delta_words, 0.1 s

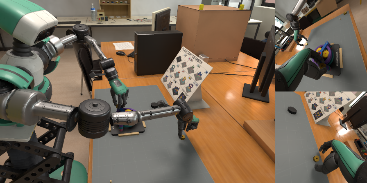R 222 596 684, 0 100 0, 57 0 82, 48, tips 15 16 124, 24 78 126, 6 78 125, -10 40 66, -22 39 60. L -93 552 840, 0 100 0, -68 0 74, 15, tips 20 -32 124, 23 -61 125, 5 -61 124, -10 -41 59, -21 -40 54. Base. Camera 1377, 1 49 87, 100 -2 0

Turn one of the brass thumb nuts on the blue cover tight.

R right 0 close 1t500500500i500500500m500501500r500500500l500500500 L right 1 up 1 near 1 cw 18 close 14t493488496i500507498m501505498r500499498l500499498 B500500500
